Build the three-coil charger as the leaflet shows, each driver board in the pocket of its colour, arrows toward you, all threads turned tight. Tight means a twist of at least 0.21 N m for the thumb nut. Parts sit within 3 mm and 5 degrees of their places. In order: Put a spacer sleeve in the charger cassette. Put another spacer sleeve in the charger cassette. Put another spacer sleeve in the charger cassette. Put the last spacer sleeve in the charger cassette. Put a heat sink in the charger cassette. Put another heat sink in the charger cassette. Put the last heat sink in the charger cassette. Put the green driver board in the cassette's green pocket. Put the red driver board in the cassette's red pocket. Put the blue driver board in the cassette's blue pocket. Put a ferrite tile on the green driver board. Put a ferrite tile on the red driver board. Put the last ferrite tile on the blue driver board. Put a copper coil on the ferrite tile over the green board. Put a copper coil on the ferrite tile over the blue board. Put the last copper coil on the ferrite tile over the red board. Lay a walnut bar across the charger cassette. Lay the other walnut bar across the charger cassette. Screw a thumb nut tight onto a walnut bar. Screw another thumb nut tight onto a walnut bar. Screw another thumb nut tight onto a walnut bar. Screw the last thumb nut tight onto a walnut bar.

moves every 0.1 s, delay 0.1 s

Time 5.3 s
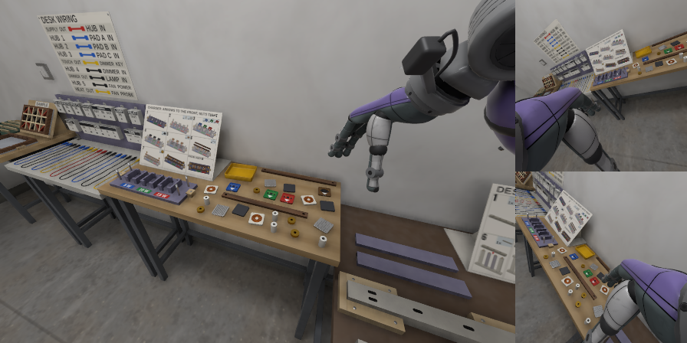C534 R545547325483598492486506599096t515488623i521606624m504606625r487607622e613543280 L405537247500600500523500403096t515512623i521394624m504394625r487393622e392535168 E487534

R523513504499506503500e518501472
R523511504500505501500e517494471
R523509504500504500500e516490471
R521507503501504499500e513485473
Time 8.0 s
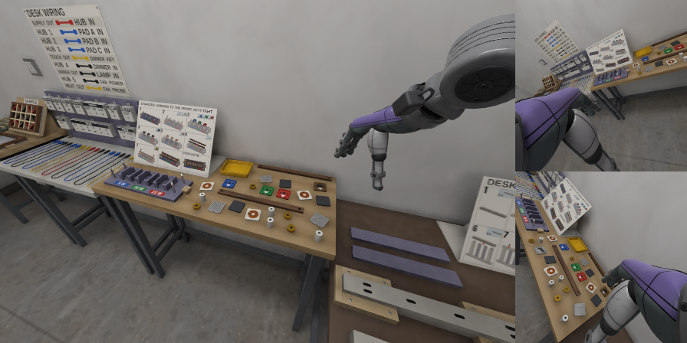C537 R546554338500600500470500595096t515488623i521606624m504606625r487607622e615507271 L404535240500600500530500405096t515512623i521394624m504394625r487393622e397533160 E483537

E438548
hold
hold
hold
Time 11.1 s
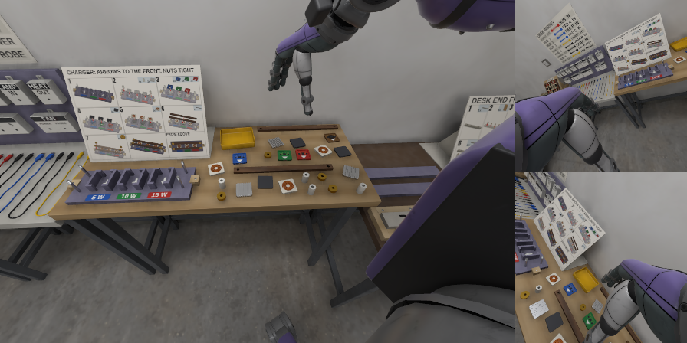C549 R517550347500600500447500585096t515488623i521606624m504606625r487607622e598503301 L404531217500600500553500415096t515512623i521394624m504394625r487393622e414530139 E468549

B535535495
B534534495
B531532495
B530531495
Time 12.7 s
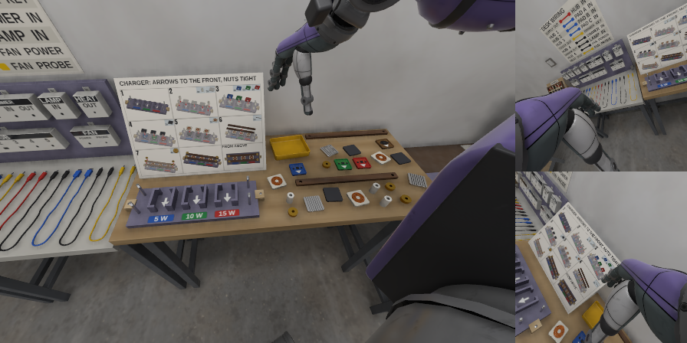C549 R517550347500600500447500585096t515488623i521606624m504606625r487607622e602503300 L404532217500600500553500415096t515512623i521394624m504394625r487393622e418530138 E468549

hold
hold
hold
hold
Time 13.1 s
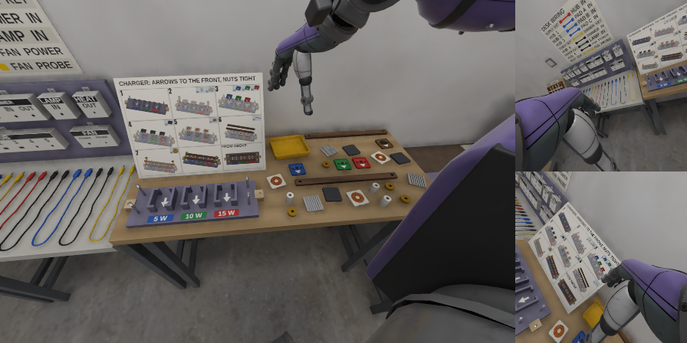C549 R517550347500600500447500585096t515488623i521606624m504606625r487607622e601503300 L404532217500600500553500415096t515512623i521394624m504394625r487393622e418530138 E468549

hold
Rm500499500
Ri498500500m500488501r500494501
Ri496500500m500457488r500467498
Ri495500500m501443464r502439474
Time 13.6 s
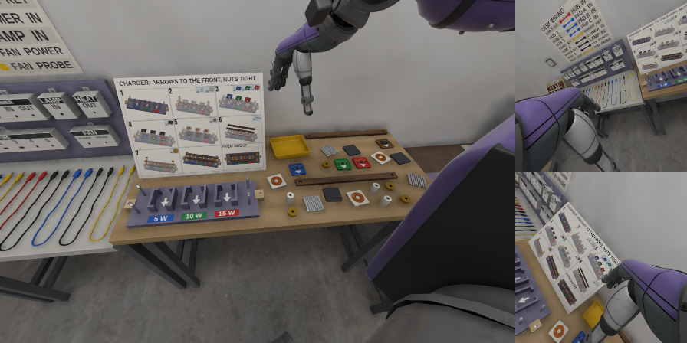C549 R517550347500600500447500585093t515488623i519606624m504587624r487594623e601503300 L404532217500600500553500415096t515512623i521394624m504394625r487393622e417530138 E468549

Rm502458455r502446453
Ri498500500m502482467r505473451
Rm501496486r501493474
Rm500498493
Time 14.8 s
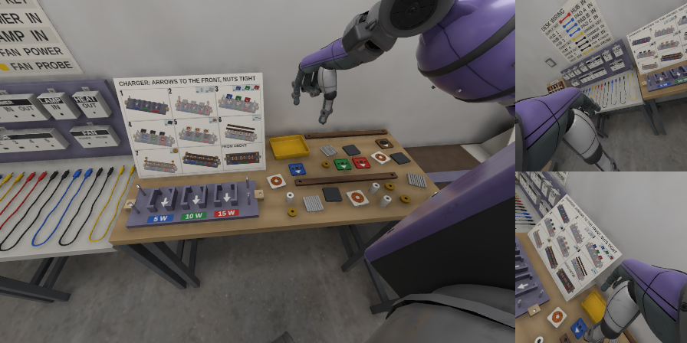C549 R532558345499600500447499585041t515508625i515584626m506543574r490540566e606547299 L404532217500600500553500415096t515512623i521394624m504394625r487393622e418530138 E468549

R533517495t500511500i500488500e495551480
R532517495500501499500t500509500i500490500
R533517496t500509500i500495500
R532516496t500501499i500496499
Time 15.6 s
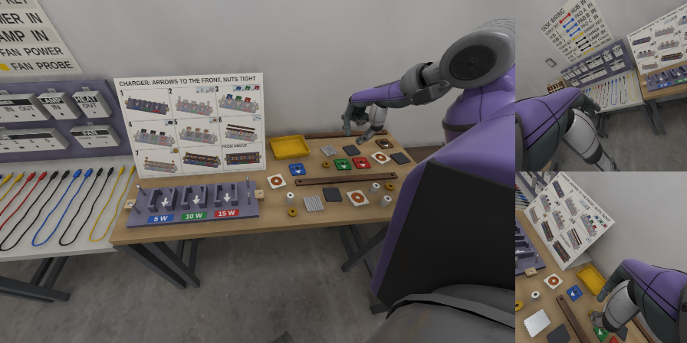C549 R560573342499600500449500586011t515528623i516563624m506544573r490540565e605574277 L404532217500600500553500415096t515512623i521394624m504394625r487393622e417530138 E468549

R531516496500501499500i499506501m500500501
R531516496
R531516496
R531517496
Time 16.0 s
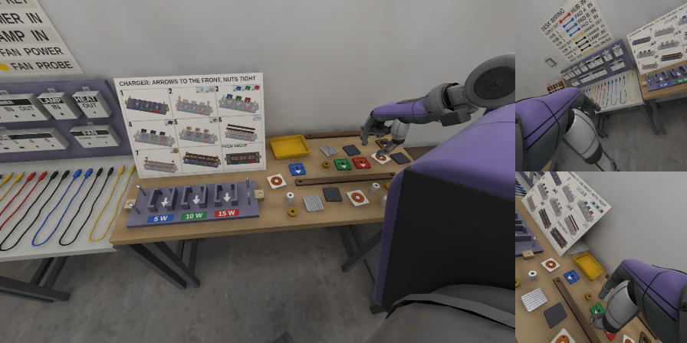C549 R574580340500600500449500586017t515525624i515569625m506544574r490540566e603580267 L404532217500600500553500415096t515512623i521394624m504394625r487393622e417530138 E468549

R531516496
R531516496500501500500
R531516496
R531517495500501499500
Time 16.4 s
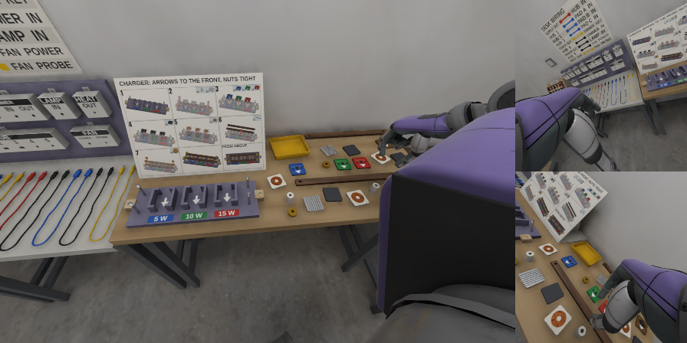C549 R588587338499600500450500587017t515524624i515569625m506544574r490540566e602582260 L404532217500600500553500415096t515512623i521394624m504394625r487393622e417530138 E468549

R531517496
R531516496
R531516496
R531516496500501500500
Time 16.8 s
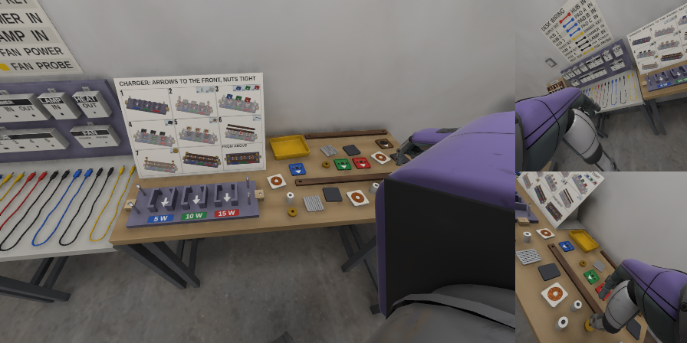C549 R602595336500600500450500587017t515524624i515569625m506544574r490540566e602583255 L404532217500600500553500415096t515512623i521394624m504394625r487393622e417530138 E468549

R531516496
R531517495
R530516495
R531516496500501499500
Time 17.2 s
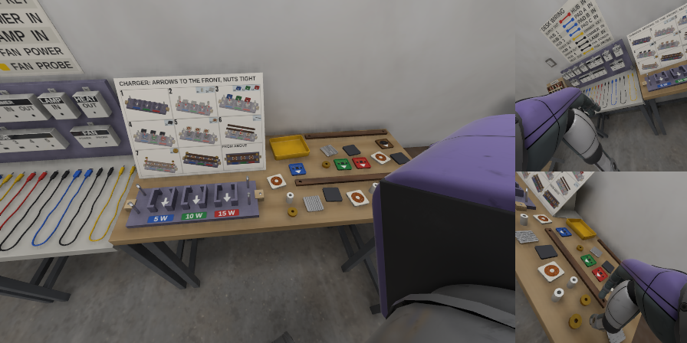C549 R615602334499600500451500587017t515524624i515569625m506544574r490540566e603582253 L404532217500600500553500415096t515512623i521394624m504394625r487393622e417530138 E468549

R532516496
R530516496
R528515496
R526513497
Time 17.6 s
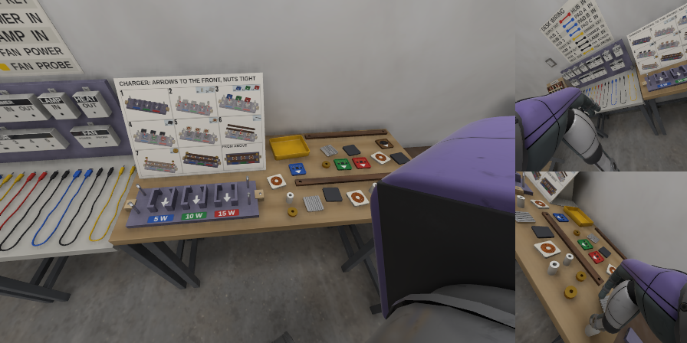C549 R629609332500600500452500588017t515524624i515569625m506544574r490540566e605580254 L404532217500600500553500415096t515512623i521394624m504394625r487393622e417530138 E468549

R515507498
R505502499
R500500500
hold
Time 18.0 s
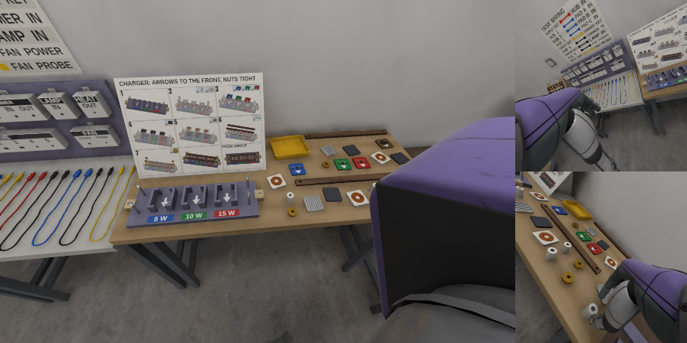C549 R633611332500600500452500588017t515524624i515569625m506544574r490540566e606579255 L404532217500600500553500415096t515512623i521394624m504394625r487393622e417530138 E468549

R499501501
R499506501500501500500
R499511502
R499513501
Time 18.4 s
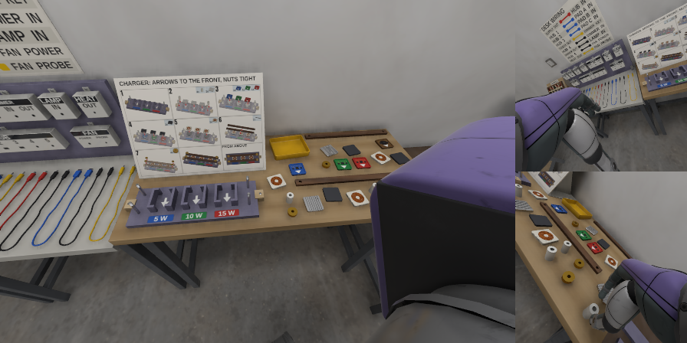C549 R633614332500600500453500588017t515524624i515569625m506544574r490540566e605580255 L404532217500600500553500415096t515512623i521394624m504394625r487393622e417530138 E468549

R499512500t501503500i500498500
R500509500t501505500i500496500
R500506500t500505500
Rt500504500i500496500
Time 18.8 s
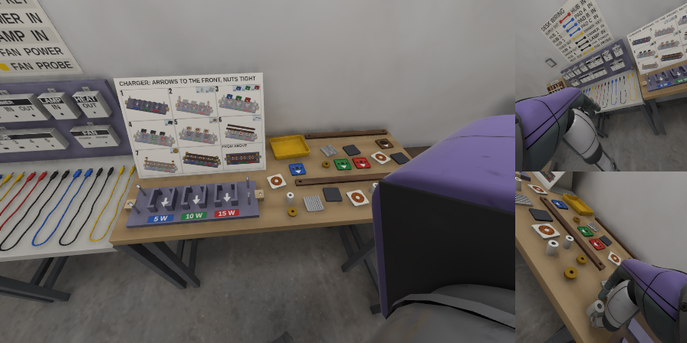C549 R632618333500600500453500588012t515528624i515566625m506544574r490540566e604581255 L404532217500600500553500415096t515512623i521394624m504394625r487393622e417530138 E468549

Rt500504500i500496500
Ri500496500
Rt500504500i500495500
Rt500502499i500497499
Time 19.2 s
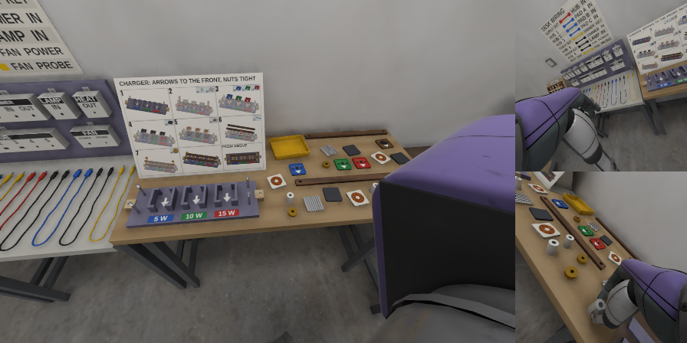C549 R632618332500600500453500588007t515531625i515563626m506544574r490540566e604581255 L404532217500600500553500415096t515512623i521394624m504394625r487393622e417530138 E468549

Rt501507498i501493498m500500498r500500498
Rt501510497i502491497m500500497r500500497
Ri501492497m500500497r500500497
R500499500t501511497i501490497m500500497r500500497
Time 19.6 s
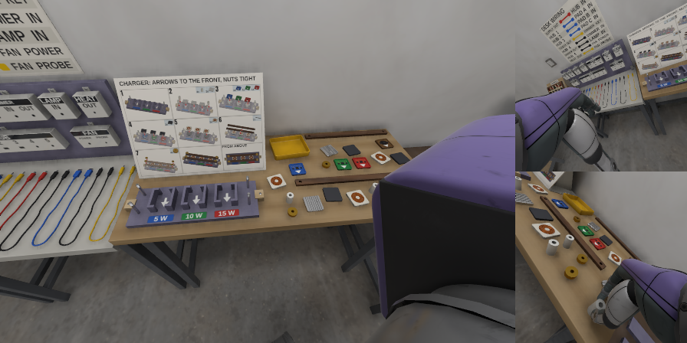C549 R632618332500600500453500588006t515532624i516562625m506544572r490540563e604581255 L404532217500600500553500415096t515512623i521394624m504394625r487393622e417530138 E468549

R497489501m500500497r500500497
R492477502m500500497r500500497
R477475506500501500500m500500497r500501497
R462479509500502500500t501509498i501492498m500500497r500501497e491510498
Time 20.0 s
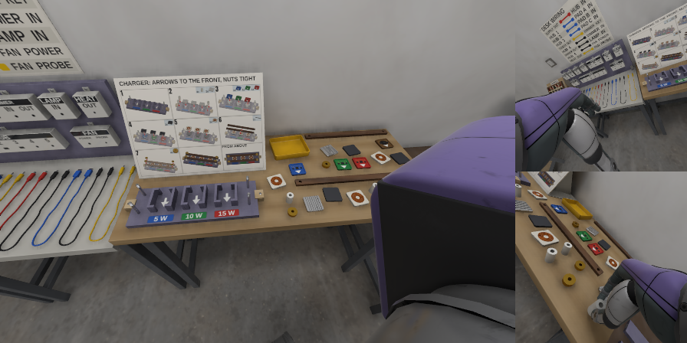C549 R627610334500600500453500588006t515532624i515562625m506544568r490541559e604580254 L404532217500600500553500415096t515512623i521394624m504394625r487393622e417530138 E468549

R454485511500502500500t501508498i501493498m500500497
R451490513500502500500t501509498i501492498m500500497r500501498
R451494513500502501500t501510497i501490497m500500497
R450495513500502501500i502489497m500501498r500501499
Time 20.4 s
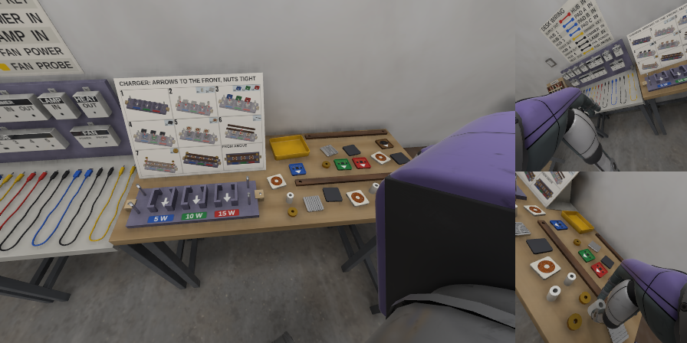C549 R606605339501600500456500590006t515532624i515562625m507544564r490542557e599586254 L404532217500600500553500415096t515512623i521394624m504394625r487393622e417530138 E468549

R451496511500502500500r500501499
R451495510500502500500t502510497
R449495509500502501500
R450495507501502501500e488509511
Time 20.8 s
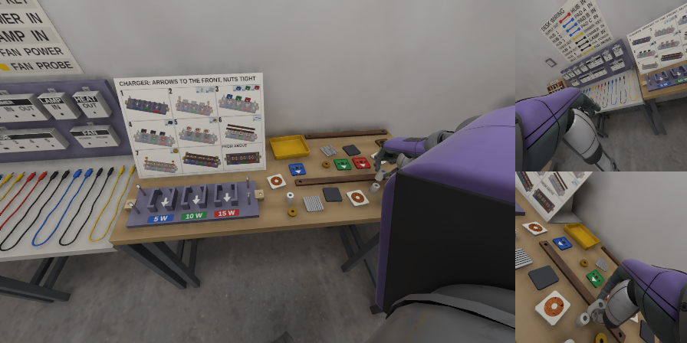C549 R584603343501600500459501591006t515532624i516562625m507545563r490543556e596589258 L404532217500600500553500415096t515512623i521394624m504394625r487393622e417530138 E468549

R449495504501502501500e487510512
R449495502500502501500e488508513
R450495499e489506514
R450495497500502500500e488506515
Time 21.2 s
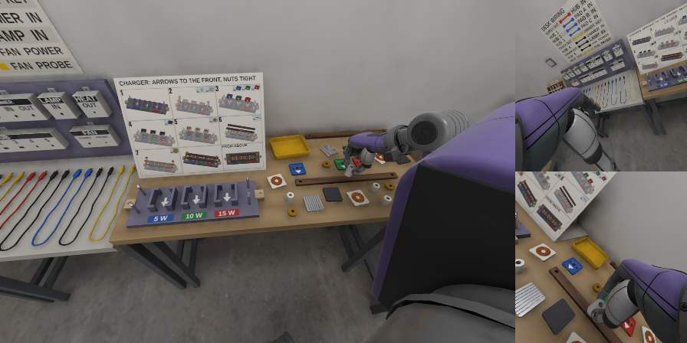C549 R562601344500600500462500592006t515532624i516562625m507545563r490543556e590592263 L404531217500600500553500415096t515512623i521394624m504394625r487393622e417530138 E468549

R449495495500502500500e486507516
R450495493500502501500
R451495490500502501500
R452495488500502500500
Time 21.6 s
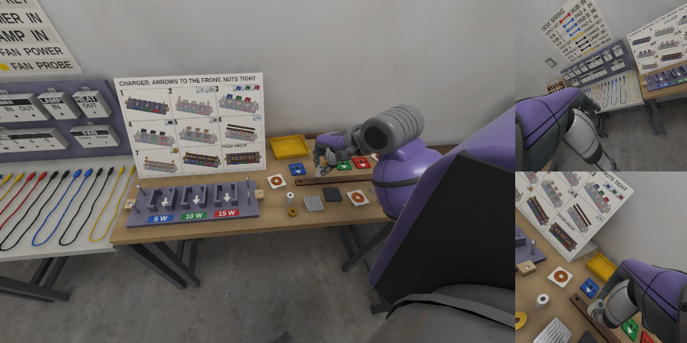C549 R539599341500600500465500594006t515532624i516562625m507545563r490543556e584595271 L404532217500600500553500415096t515512623i521394624m504394625r487393622e417530138 E468549

R452495486
R451495485500501501500
R451495484500502501500
R451496484500502500500
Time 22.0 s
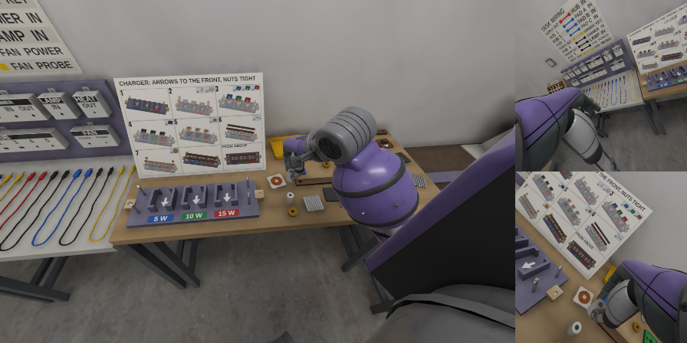C549 R518596334500600501468500595006t515532624i516562625m507545563r490543556e572598280 L404532217500600500553500415096t515512623i521394624m504394625r487393622e417530138 E468549

R451497484499502500500
R454499484
R463506487500501501500
R473513491
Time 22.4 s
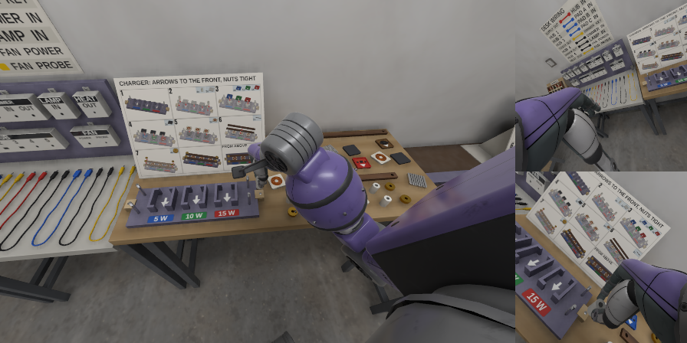C549 R498597328500600500471500596006t515532624i516562625m507545563r490543556e556600285 L404532217500600500553500415096t515512623i521394624m504394625r487393622e418530138 E468549

R487510496
Rt502509497i501491497
Rt501505499i500495499
Rt501504499i500496499m500500502r500500501
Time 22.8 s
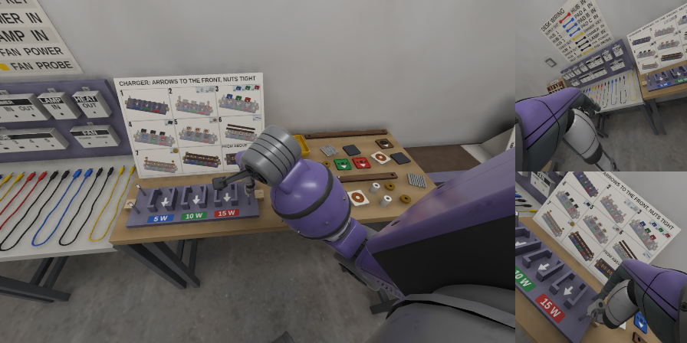C549 R495599327500600500471500596007t515532624i516562625m507545563r490543556e555601284 L404532217500600500553500415096t515512623i521394624m504394625r487393622e417530138 E468549

Rm500499502r500499502
R500502499500500499500m500499503r500499503
R500503499
R500504500500500499500
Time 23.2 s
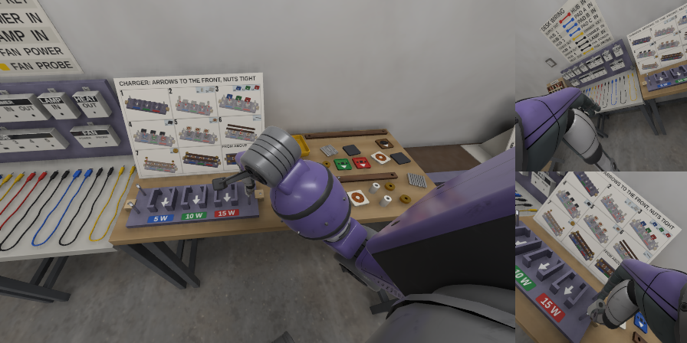C549 R495600326501600500471500596007t516532624i515562626m507544566r490542559e555601284 L404532217500600500553500415096t515512623i521394624m504394625r487393622e417530138 E468549

R501505500
R500506500
R500505500
R500505500
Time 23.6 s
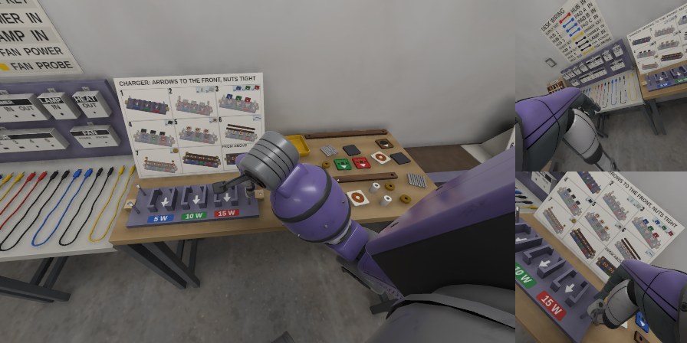C549 R495602326501600500471500596007t516532624i515562626m507544566r490542559e556601282 L404532217500600500553500415096t515512623i521394624m504394625r487393622e417530138 E468549

R500505500
R500505500
R500505500
hold
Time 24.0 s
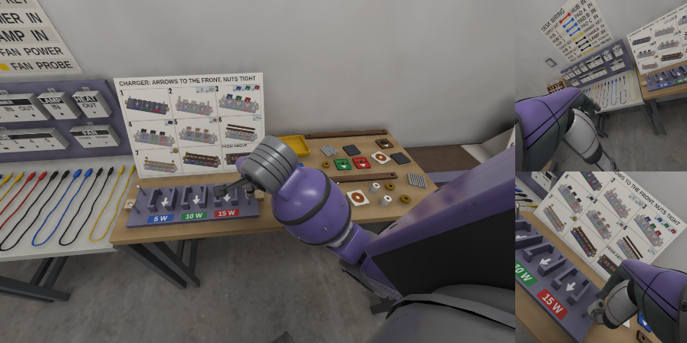C549 R495604327501600500471500596006t516532624i515562625m507544566r490542559e557602281 L404532217500600500553500415096t515512623i521394624m504394625r487393622e417530138 E468549

Rt501506498i501494498
hold
Rt500504499i500495499
R500501500
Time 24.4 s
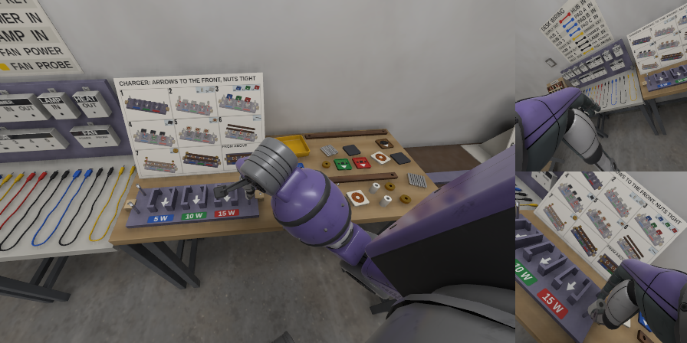C549 R495605326501600500471500596006t516532624i515562625m507544566r490542559e557602281 L404532217500600500553500415096t515512623i521394624m504394625r487393622e417530138 E468549

R500508500i501495499
R500516500
R500519500
R500519500
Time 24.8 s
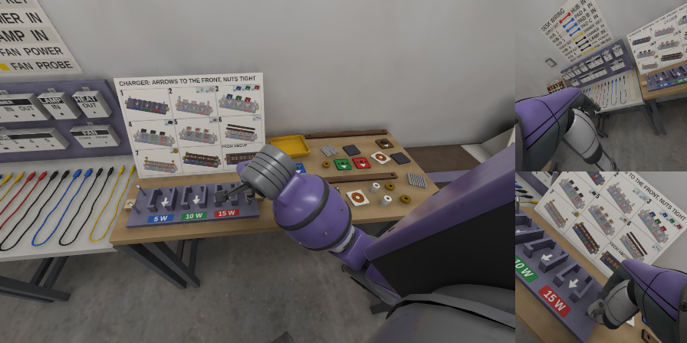C549 R495610327501600500471500596007t515532624i516562626m507544566r490542559e560602278 L404532217500600500553500415096t515512623i521394624m504394625r487393622e417530138 E468549

R500513500
R500507499
R500503500
R500501500
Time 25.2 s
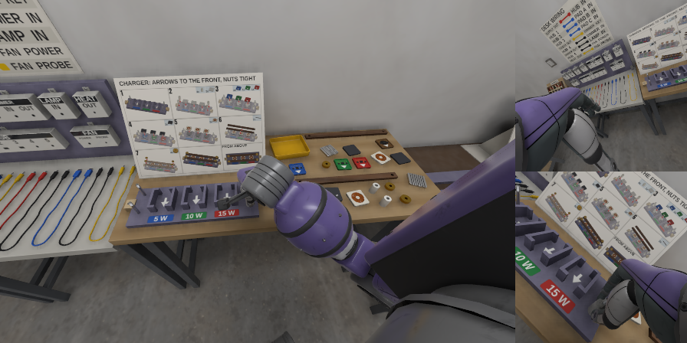C549 R495614327501600500471500596007t515532624i516562626m507544566r490542559e561603276 L404532217500600500553500415096t515512623i521394624m504394625r487393622e417530138 E468549

hold
hold
R500499500i500497499
Rt500501500i500499500
R500499500t500499500i500501500
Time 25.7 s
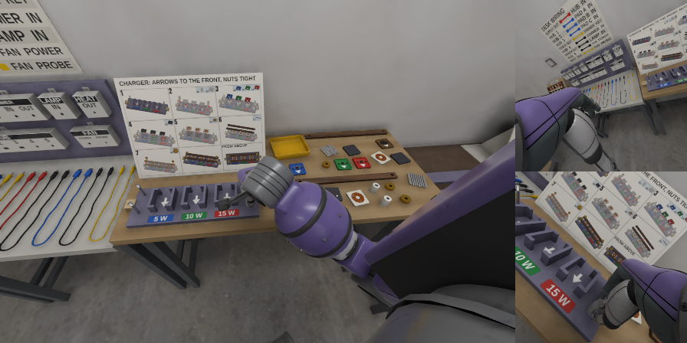C549 R495614327501600500471500596007t515532624i515562626m507544566r490542559e561603276 L404532217500600500553500415096t515512623i521394624m504394625r487393622e417530138 E468549

Rt500498500i500501500
Rt500498500i500502500
Rt500497500i500502500
Rt500498500i500503500m500500501r500500501
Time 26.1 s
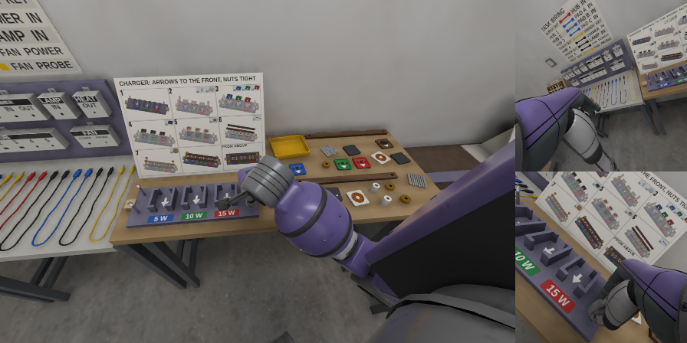C549 R495614326501600500471500596010t515529624i516564626m507544566r490542559e561603276 L404532217500600500553500415096t515512623i521394624m504394625r487393622e417530138 E468549

Rm500500502r500499504
Rt500499500m500501504r500499505e512492516
Rr500499505e523482532
Rm500501503e526475537
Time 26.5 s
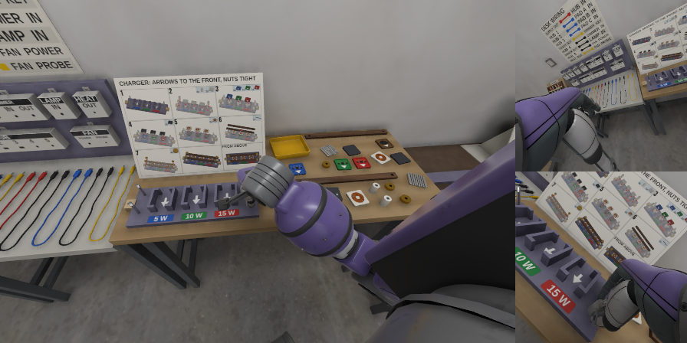C549 R495614327501600500471500596013t515528624i516567626m507544569r490541563e566599283 L404531217500600500553500415096t515512623i521394624m504394625r487393622e417530138 E468549

R500499500500499500500e522473536
Rm499500502r500500501e518471535
R500500500e515470533
Ri499500500e512469531
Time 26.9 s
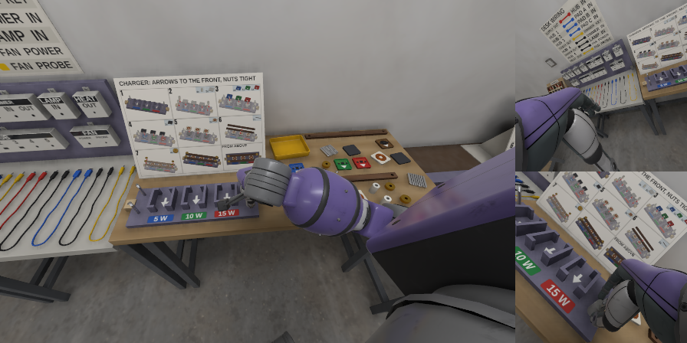C549 R495614326502600501470499595014t515527624i516567626m506545572r490541566e574586298 L404532217500600500553500415096t515512623i521394624m504394625r487393622e417530138 E468549

Rm500499501e508469528
Re506469526
Rm500499501e503470524
Rm500500501e501471521
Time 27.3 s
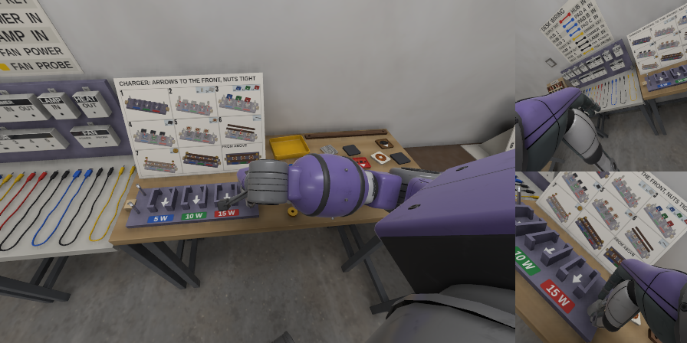C549 R495614327501600501470500595014t515527624i515567626m506544573r490541566e577573310 L404532217500600500553500415096t515512623i521394624m504394625r487393622e417530138 E468549

Rm500500501e499472519
R500500500e498472518
Re496473517
Re495472516
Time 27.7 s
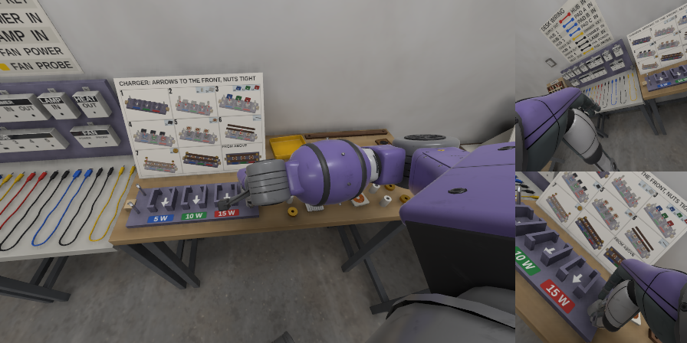C549 R495614326501600501470500595013t515527624i515567626m506544574r490541566e576561318 L404532217500600500553500415096t515512623i521394624m504394625r487393622e417530138 E468549

Re493473514
Re492474512
Re493479509
hold
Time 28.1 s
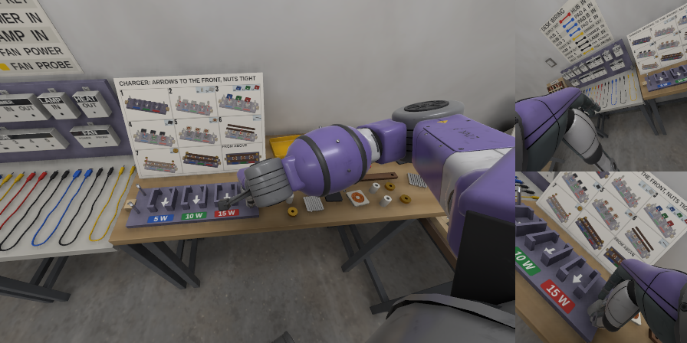C549 R495614327501600501470500595013t515527624i515567626m506544574r490541566e573550323 L404532217500600500553500415096t515512623i521394624m504394625r487393622e417530138 E468549

hold
hold
R502491500t500499500
R507483501t500497500i500502499
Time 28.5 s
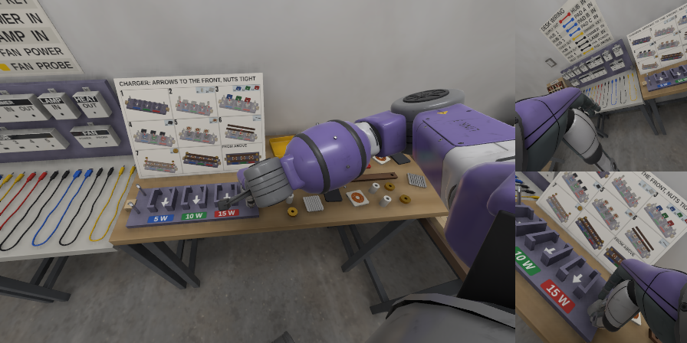C549 R495614326501600500470500595013t515527624i515567626m506544574r490541566e574549323 L404532217500600500553500415096t515512623i521394624m504394625r487393622e417530138 E468549

R523486504500496500500
R539495507499493500500i500502500
R548501508499491501500
R548505508500491501500
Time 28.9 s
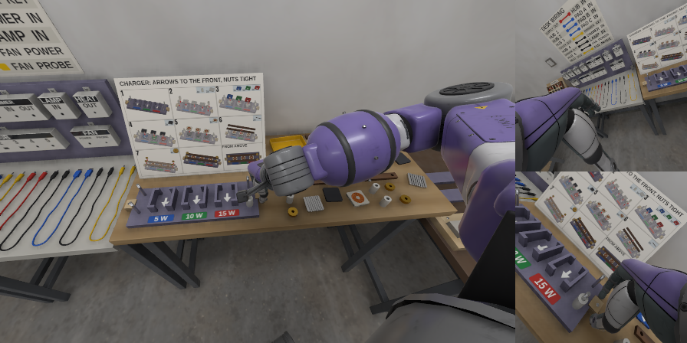C549 R507609329501600500463500593017t515524624i515569625m506544574r490541566e592542314 L404532217500600500553500415096t515512623i521394624m504394625r487393622e418530138 E468549

R543505507500492501500
R535504506500493501500
R520503504
R506501501
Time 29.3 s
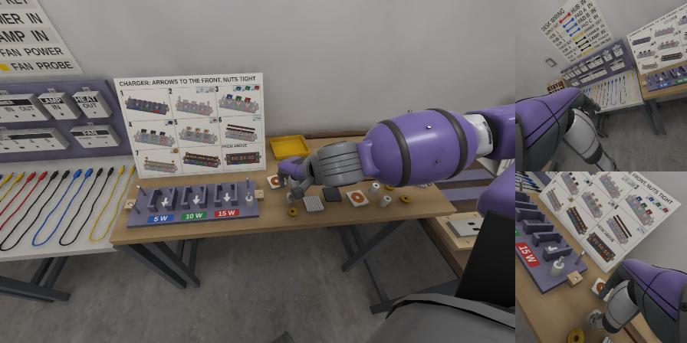C549 R524611332500600500453500588018t515524624i515570625m506544574r490541566e606535301 L404532217500600500553500415096t515512623i521394624m504394625r487393622e417530138 E468549

hold
R499500500
R499501500
R499506500
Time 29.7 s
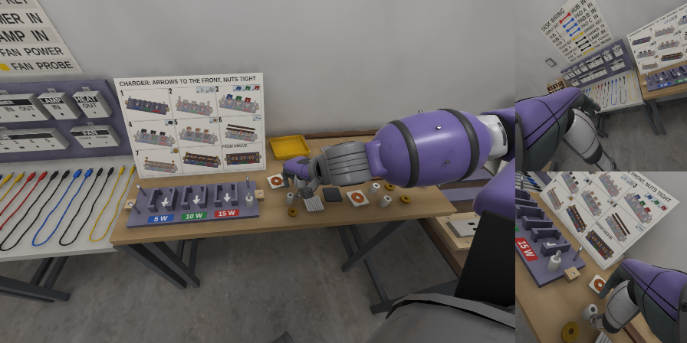C549 R525611332500600500453500588018t515524624i515570625m506544574r490541566e606535301 L404532217500600500553500415096t515512623i521394624m504394625r487393622e418530138 E468549

R499512500499499499500
R500513500
R500512500t500503500i500497500
R499508500t500505500i500495500
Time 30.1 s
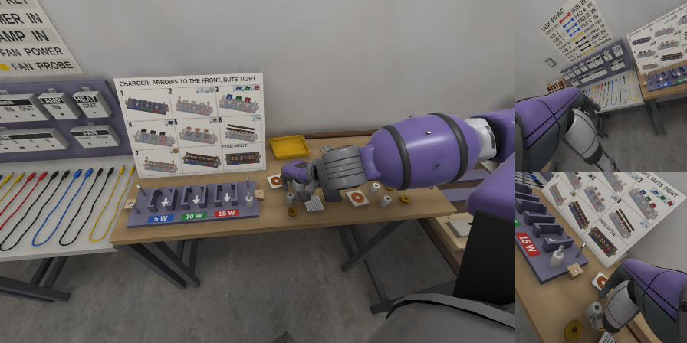C549 R525616332501600499452501588017t515524624i515569625m506544574r490541566e605536303 L404532217500600500553500415096t515512623i521394624m504394625r487393622e418530138 E468549

R500505500i500495500
R500503500t500504500i500494500
R500501500t500504500i500494500
Ri500494500
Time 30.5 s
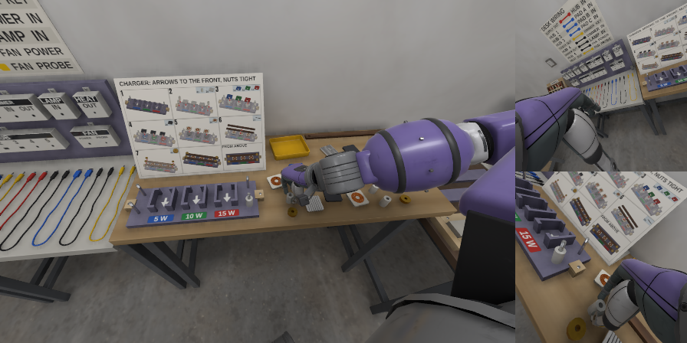C549 R524618332501600499452501588009t515530624i515563626m506544574r490541566e604537303 L404532217500600500553500415096t515512623i521394624m504394625r487393622e417530138 E468549

Rt501500500i500498499
Rt501505499i501494498m500500499r500500499
Rt501510497i502491497m500500497r500500497
Rt501512497i502490497
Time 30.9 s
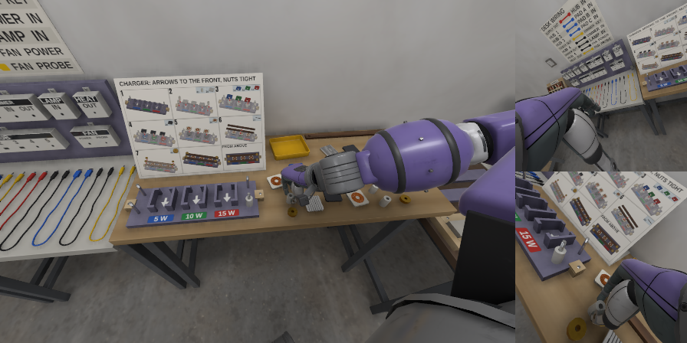C549 R524618332501600499452501588007t515530625i516560625m506544574r490541565e604537303 L404532217500600500553500415096t515512623i521394624m504394625r487393622e417530138 E468549

Rm500500497r500500497
R500498500t501512497i501489497m500500497r500500497
R497489500m500500497
R492479501t501511497m500500497r500500497
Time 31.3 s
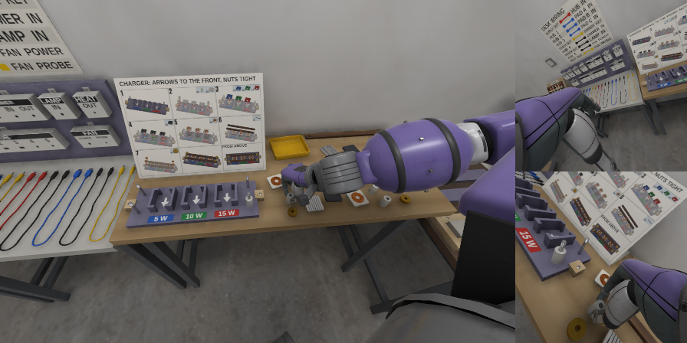C549 R524617332501600499452501588006t515531624i516560626m506544570r490541561e605537303 L404532217500600500553500415096t515512623i521394624m504394625r487393622e417530138 E468549

R477476502
R461478502i502489496m500500497r500501497e473508527
R453485503e461509535
R449490504m500500497r500501498
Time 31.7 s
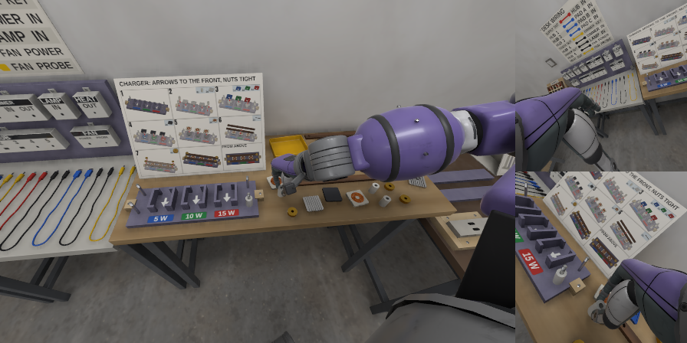C549 R512607332500600499452501588006t515531624i516560626m506544566r490541558e594539313 L404532217500600500553500415096t515512623i521394624m504394625r487393622e417530138 E468549

R448494503
R448495503t502510497i501491497m500501498r500501499
R448495502t502506498i501494498
R449495500t501505499i500495499m500500501r500500501e448505518
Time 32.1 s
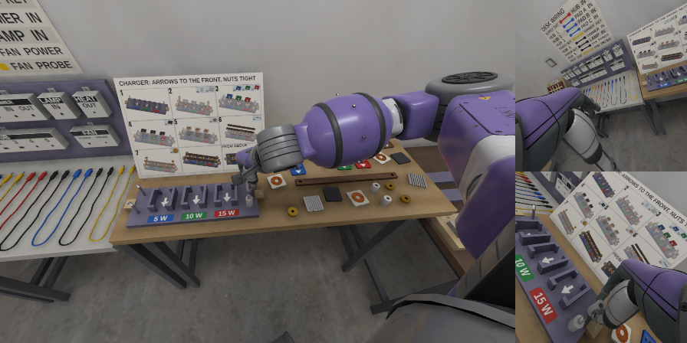C549 R489604334501600499452501588007t515531624i516560625m506545564r490542556e572543325 L404531217500600500553500415096t515512623i521394624m504394625r487393622e417530138 E468549

R449495497t501505499m500499502r500500502e445503514
R449494495m500499502e446503510
R450495493m500500502r500499502e448504505
R449495491e447504501
